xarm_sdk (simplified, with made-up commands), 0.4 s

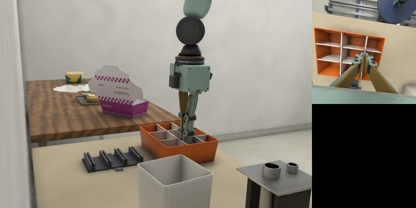R 569 -343 70, 1 0 -100, 1 100 0, 1. Camera 1046 491 396, -39 -89 -22, -92 40 1
arm.set_servo_cartesian([569.1, -343.1, 70.2, -179.9, 0.3, 179.6])
arm.set_gripper_position(7)

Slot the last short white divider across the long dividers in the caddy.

arm.set_servo_cartesian([569.2, -343.0, 70.2, -179.9, 0.3, 179.6])
arm.set_gripper_position(65)
